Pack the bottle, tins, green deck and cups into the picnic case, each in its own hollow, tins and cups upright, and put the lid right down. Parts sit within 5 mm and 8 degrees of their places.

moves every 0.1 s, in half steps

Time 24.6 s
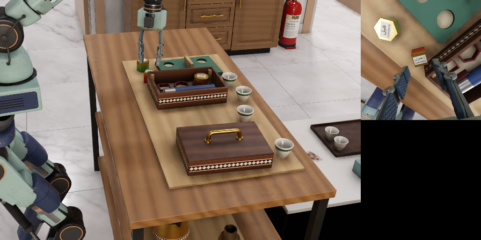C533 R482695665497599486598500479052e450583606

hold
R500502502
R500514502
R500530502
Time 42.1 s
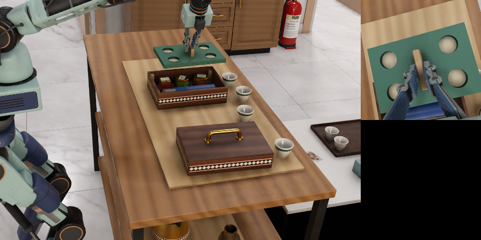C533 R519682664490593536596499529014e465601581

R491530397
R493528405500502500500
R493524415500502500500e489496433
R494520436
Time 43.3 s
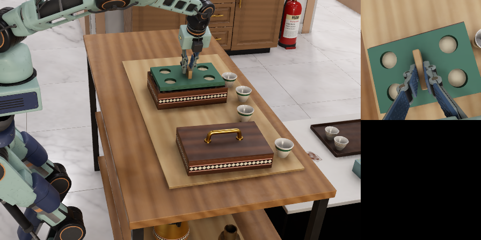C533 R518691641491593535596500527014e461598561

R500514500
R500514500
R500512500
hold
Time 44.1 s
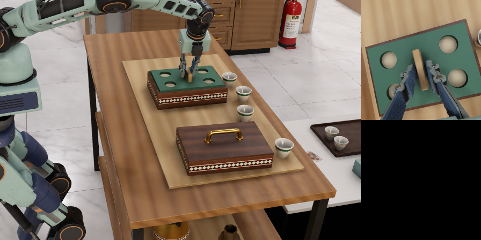C533 R518694641491593535596500527031e462600561

R500500500500500500540
R500500500500500500536
hold
hold
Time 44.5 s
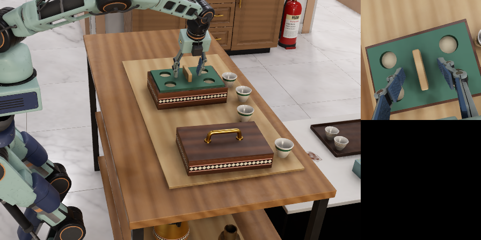C533 R518694641491593535596500527074e462600561

hold
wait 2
R502478498500506500500
R507458494500514500500
R524446478500524500500
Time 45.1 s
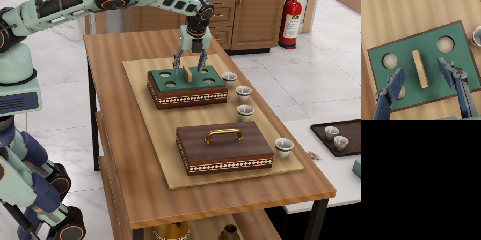C533 R518690641493593536598499522074e461596561

R543452464500530500500
R562472449500534500500
R571496441500536500500
R572516439502536502500
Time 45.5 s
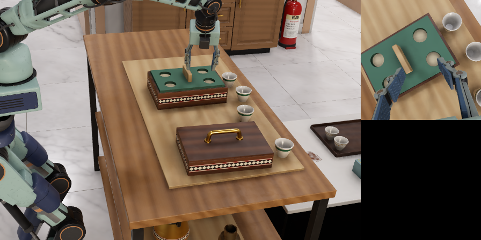C533 R531683631502593537600500497074e459594558

R570524439502536500500e511528485
R572528439500536498500e512528491
R572528439500538498500e516528498
R572528439500538500500e515532503
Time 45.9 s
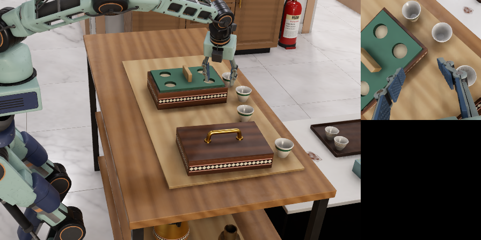C533 R546689617511593536595500470074e462600557

R572528439500536500500e516536507
R569526444500534498500e518538508
R564524445498534498500
R552520456498526498500
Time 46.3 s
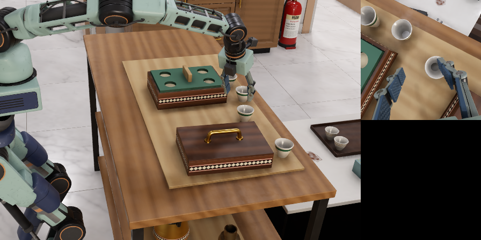C533 R562695604520593532584501446074e466609559

R536514469500518498500
R519508484
hold
hold
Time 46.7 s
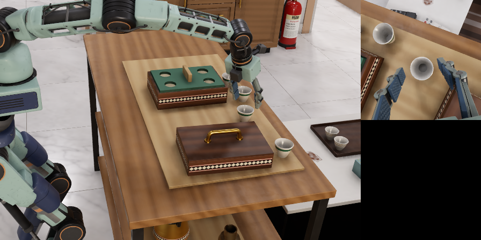C533 R567697600523593530579500439074e467613560

hold
R502520500
R500540502498500500500
R500546502
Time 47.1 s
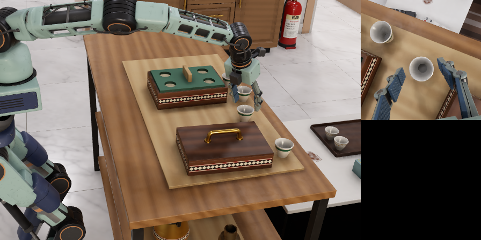C533 R567701601523593529579500439074e468615560

R500536500
R500522498
hold
hold
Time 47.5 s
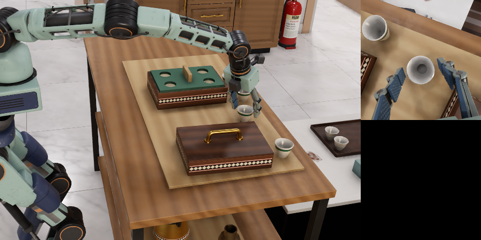C533 R567706601523593529579500439074e468618561

hold
hold
R500500500500500500476
hold
hold
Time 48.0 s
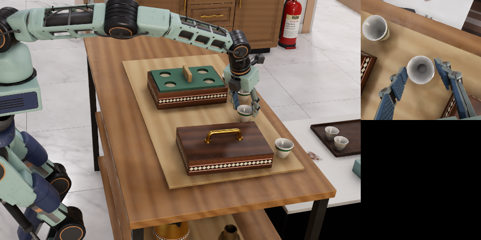C533 R567706601523593529579500439056e468618561

hold
hold
hold
R500490500500502500500
R498472502
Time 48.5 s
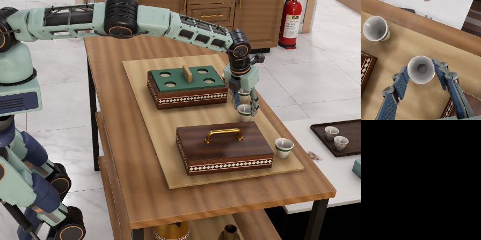C533 R567704601523593529579500439054e468617561

R490450512500504500500
R476436530500510500500
R461432548500512500500
R448438563500512502500
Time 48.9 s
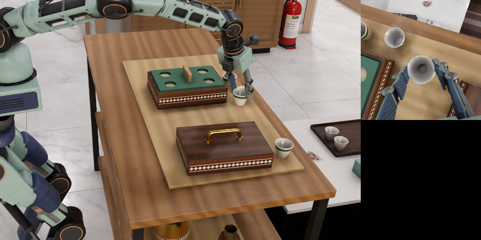C533 R560691608525593527574499433054e464603561

R442450570500512502500
R440458573500512500500e467428526
R437462576500512500500e468436532
R436468580500514502500
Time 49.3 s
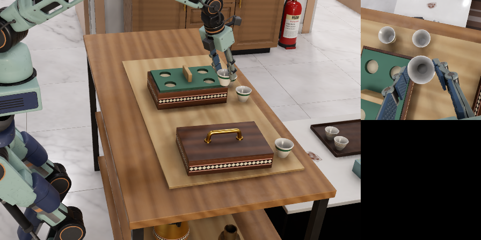C533 R547682624528593524567499426054e456587567

R441482575500514502500
R447502565500510502500
R463520545500508500500
R482526522
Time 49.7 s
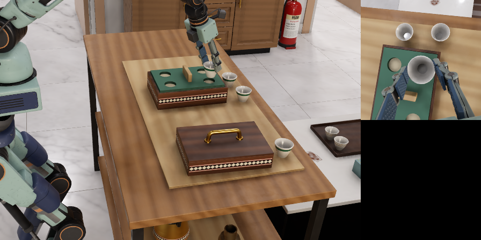C533 R537683637530593522561499421054e451579577

R493520508500502502500
hold
R500502500
hold
R500500500500500498500
